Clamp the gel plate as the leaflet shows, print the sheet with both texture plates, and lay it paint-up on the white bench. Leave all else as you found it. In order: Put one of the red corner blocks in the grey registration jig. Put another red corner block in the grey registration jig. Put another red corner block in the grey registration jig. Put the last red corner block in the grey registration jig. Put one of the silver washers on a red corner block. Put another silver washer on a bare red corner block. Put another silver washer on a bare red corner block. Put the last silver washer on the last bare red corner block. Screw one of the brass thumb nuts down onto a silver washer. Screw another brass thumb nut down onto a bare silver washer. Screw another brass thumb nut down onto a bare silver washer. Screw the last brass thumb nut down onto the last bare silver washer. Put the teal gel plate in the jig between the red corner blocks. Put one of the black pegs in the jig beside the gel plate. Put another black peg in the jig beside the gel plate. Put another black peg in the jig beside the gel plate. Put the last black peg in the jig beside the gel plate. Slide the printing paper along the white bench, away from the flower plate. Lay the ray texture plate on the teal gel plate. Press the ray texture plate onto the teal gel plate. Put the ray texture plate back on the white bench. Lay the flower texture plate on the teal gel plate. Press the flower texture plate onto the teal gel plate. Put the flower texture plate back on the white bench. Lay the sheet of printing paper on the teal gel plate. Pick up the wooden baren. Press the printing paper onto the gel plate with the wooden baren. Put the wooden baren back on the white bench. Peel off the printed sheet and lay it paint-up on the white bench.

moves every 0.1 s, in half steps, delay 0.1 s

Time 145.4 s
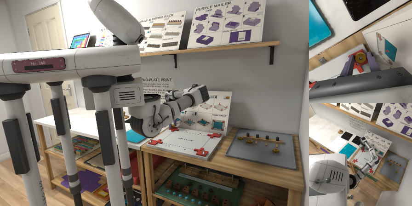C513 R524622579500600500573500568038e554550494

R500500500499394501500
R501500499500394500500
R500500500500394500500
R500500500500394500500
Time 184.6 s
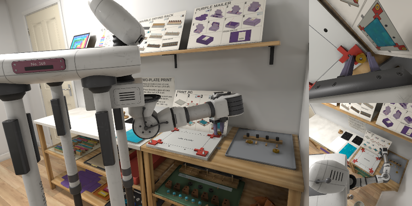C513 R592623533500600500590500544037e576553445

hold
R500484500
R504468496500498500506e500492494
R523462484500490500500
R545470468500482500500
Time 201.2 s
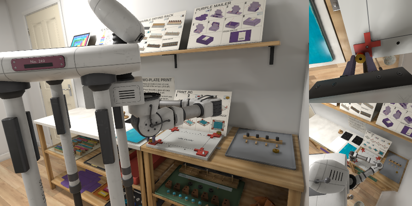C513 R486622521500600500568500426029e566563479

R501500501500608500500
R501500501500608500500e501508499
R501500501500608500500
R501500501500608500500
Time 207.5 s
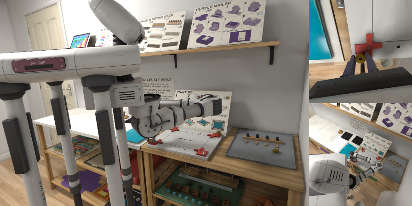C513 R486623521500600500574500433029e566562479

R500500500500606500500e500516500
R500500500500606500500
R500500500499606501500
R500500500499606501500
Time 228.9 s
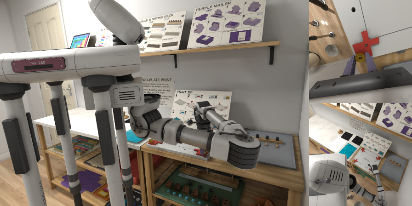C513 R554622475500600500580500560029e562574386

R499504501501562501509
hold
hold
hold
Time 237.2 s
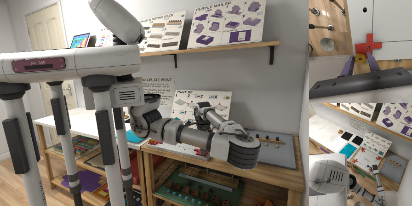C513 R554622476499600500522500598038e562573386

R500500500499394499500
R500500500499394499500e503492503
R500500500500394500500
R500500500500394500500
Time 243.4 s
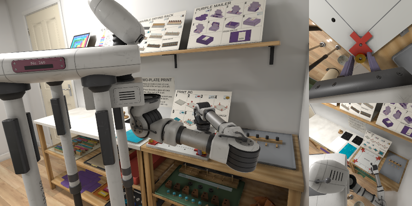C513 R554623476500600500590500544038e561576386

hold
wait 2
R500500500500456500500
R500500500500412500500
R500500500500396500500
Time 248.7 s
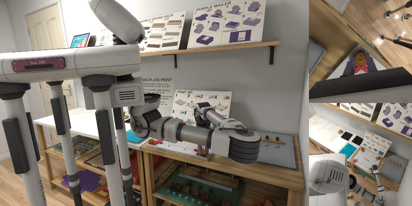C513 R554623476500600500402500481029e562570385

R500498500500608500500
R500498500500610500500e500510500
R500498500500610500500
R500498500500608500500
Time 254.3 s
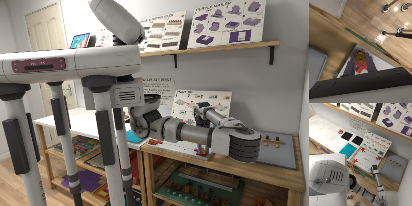C513 R554623476500600500402500481027e562568386

R500500500500504500500
hold
R500500500500508500500
R500500500500534500500e499510496
R500500500500558500500
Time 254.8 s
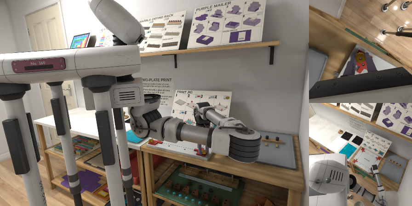C513 R554623476500600500400500496029e562569386

R500500500500544500500
R500500500500518500500
hold
hold
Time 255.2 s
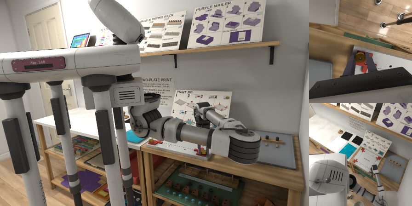C513 R554623476500600500401500510029e562570386

R500500500500502500510
R500500500500502500509
hold
hold
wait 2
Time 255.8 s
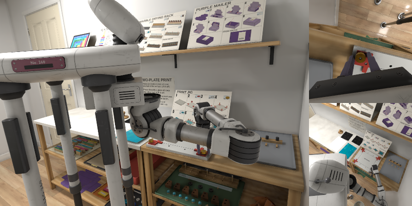C513 R554623476500600500401500511038e562570386

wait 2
R500474500500500500540
R500446500500500500540
R500434500500500500540
R499442499500500500540
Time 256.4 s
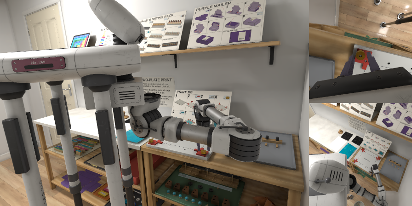C513 R554616476500600500401500511043e563565386

R501464499500500500540
R500488500500500500540
R500500500500500500532
R500500500
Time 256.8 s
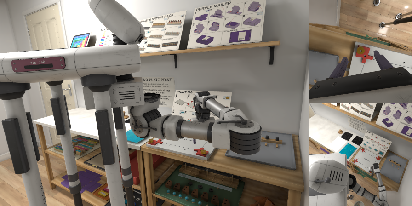C513 R554609476500600500401500511086e563562386

hold
hold
hold
R500500503501500501500
R491500514503500506500
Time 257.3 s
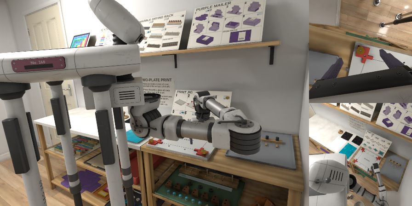C513 R554609476500600500401500511110e563562386

R477500531507500513500e512502519
R458498554514500523500e516498526
R440490576519502532500e523496539
R423480596522506540500e529494553
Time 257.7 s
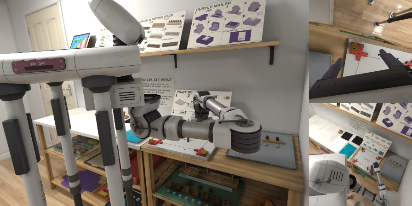C513 R546608487485598509402484511110e566562392

R406468610523508550500e533496563
R394450624524514560500
R387432633521518568500
R384412639518524574500
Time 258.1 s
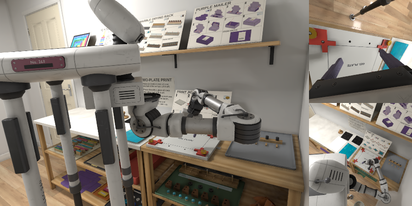C513 R524598512448581527419444514110e573567409

R391394643512530579500
R402382646507534582500
R420378648500536583500e515418588
R437382649492538582500
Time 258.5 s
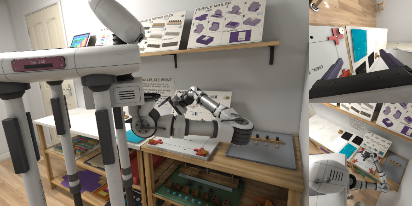C513 R502575542420541544467409525110e577568431

R460390652484544576500
R471408641481542573500
R487428628479540565500
R493446614477536557500
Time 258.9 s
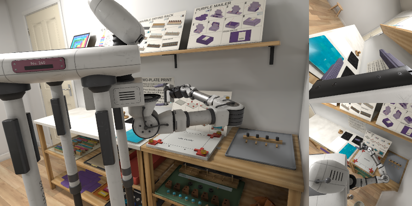C513 R496557569423511563519409538110e576562451

R499462600478532549500
R502478584481528541500
R503488564482522531500
R500496544487516521500e489470527
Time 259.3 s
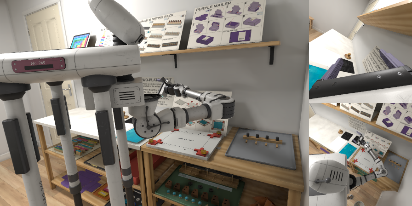C513 R496549589437498577555428543110e573558463

R501500524493510513500e493476515
R501500510
hold
hold
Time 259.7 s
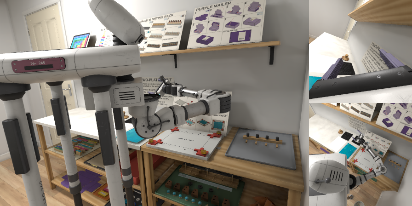C513 R496549594442497581563435543110e572555465

hold
R500502500499500501500
R500506503494500508500
R498514507487502518500
R497524514478502532500
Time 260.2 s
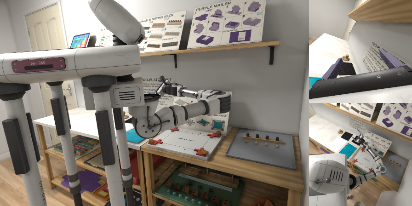C513 R496550594442497582567441545110e571556466

R495538518469504546500
R494552522459506558500
R488568525450508567500
R481586529440508574500
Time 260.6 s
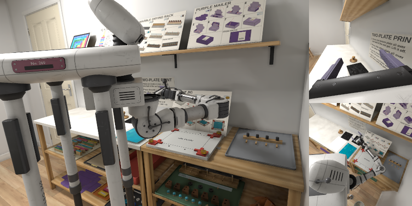C513 R494561599447499585584487553110e570565470

R474608533430512580500
R465628536423518579500
R460648536415524567500
R462652536413530545500e457518566
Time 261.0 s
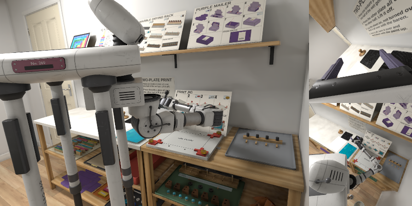C513 R486592607455525586574564520110e564577480

R474636531419532517500e453494572
R487610521432528493500e450474575
R498580513441524479500e450462570
R504554502445522472500e446454568
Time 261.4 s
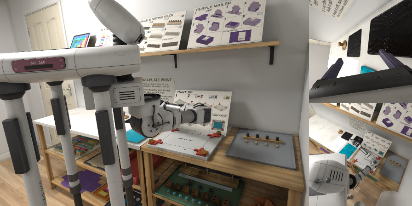C513 R484612611472562574576561477110e554574495

R502532490450518468500e445454561
R498516480454516469500
R495504474457514472500
R492494469460512475500
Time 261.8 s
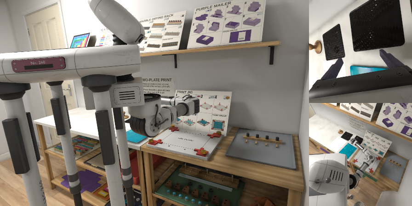C513 R483616607498589546581528449110e542564507

R488486464465508478500
R487482466469506482500
R488480470473506484500e458480523
R489482474479504487500e466488519
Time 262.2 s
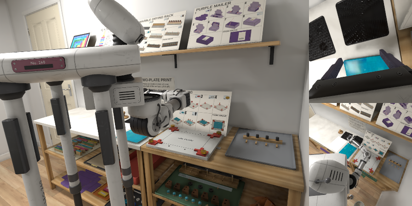C513 R481613600511595528581508442110e532557513

R492486480486502491500
R495490489490502496500
hold
hold
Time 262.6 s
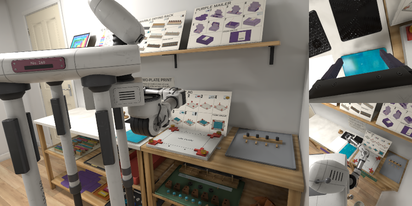C513 R479611598515597521580500441110e528556515

hold
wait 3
R510534507
R518566516501498499500
R518576516
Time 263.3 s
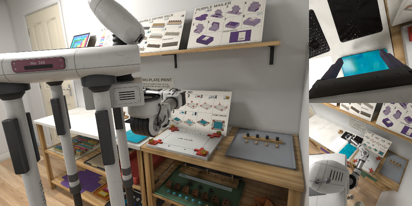C513 R482619600515597521581500441110e528560516

R512560513e499524501
R505542509
R501528501
R493514493
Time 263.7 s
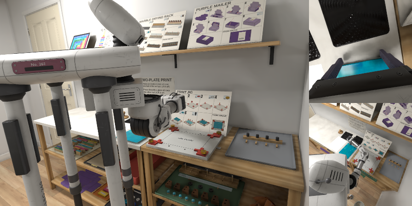C513 R483627601516596521581500441110e528564516

R488504484
R481498474500498500500
R472500465
R466500458499496501500
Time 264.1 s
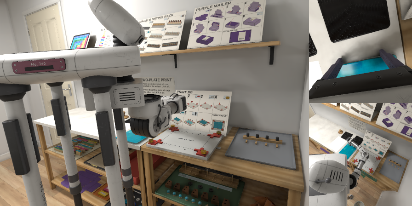C513 R480628596516596522581500442110e529565515

R463500455499494501500
R463500455499494501500e507496496
R464500457e507492496
R478500471500498500500
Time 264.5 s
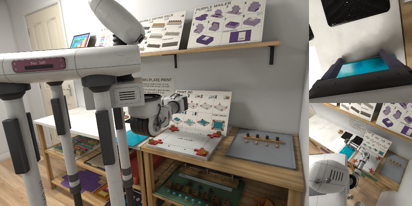C513 R472628587515596523583500444110e531564514

R490502487499498501500
hold
R500502500
R500498500
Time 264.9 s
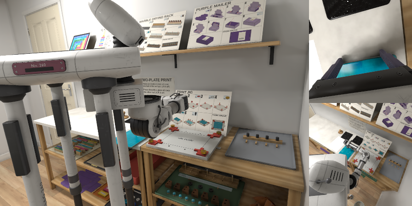C513 R471628586514596522583500445110e531564514

R500486500
R500468500
R500450500
R500442500
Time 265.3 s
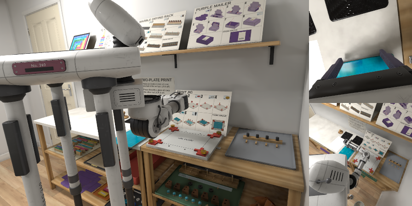C513 R471622586514597522583500445110e531561514

R501460501
hold
R500500500
hold
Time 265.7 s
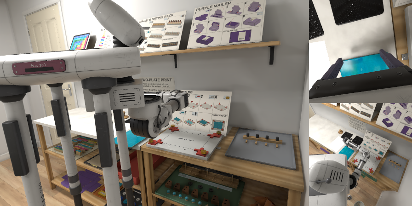C513 R471617586514597522583500445110e531559514

hold
B496499496
B488498490
B478496483
B469494476
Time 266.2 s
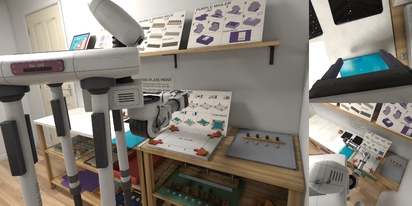C513 R471617584515597521582500443110e529559510

B462493469
B455492462
B448492457
B442491453
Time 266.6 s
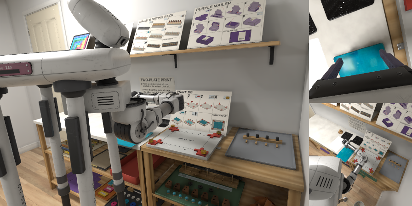C513 R469617575516597520576500436110e518559494

B437490449
B434490445
B432490443
B430490443
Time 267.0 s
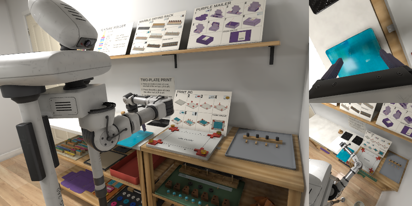C513 R463617560520597517564500423110e499559473

B430489443
B431489443
B433490444
B436491447
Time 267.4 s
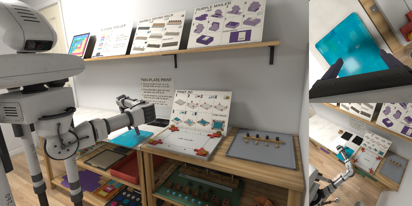C513 R456617548522597514552500414110e476559455

B440491451
B445491455
B452492460
B459493466
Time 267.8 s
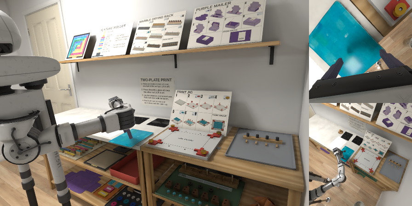C513 R447617538524597510539500408110e455559443

B467494473
B475495480
B484497487
B493499493
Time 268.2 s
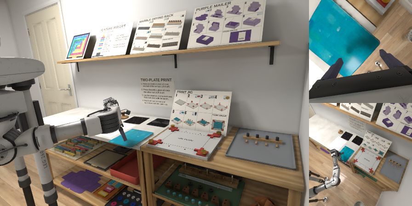C513 R442617533525596509532500405110e445559439

hold
hold
hold
hold
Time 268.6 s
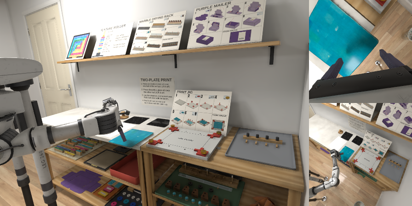C513 R442617533525597508531500405110e445559439

hold
hold
R498500483492466477460
R495500469484434452460e505460479
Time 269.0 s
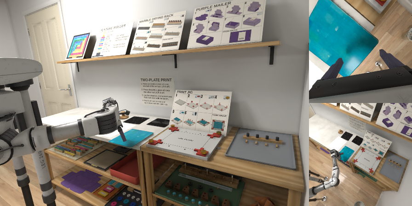C513 R442617530534594510546492412110e445558438

R494500462480420442460e505450473
R494498464480418442500e502446473
R491498467480420442460e501446472
R488498467480420442460e498446472
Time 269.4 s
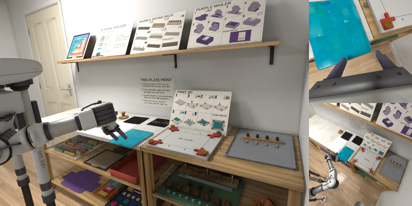C513 R441617524559577524575459448073e445547432

R487498469479420443469e496446467
R484498469480420444500e502466456
R482500470480420444500e510488444
R481498468481420443500e513500430
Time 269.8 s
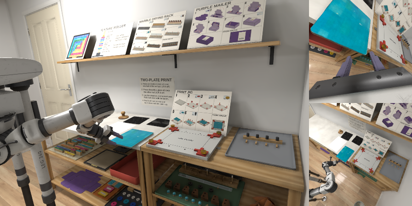C513 R437617516564554555560420508042e446539423

R478498468481420443500e515508414
R478500471484424446500e513518404
R485500481489452466500e507518432
R494500494496482487500
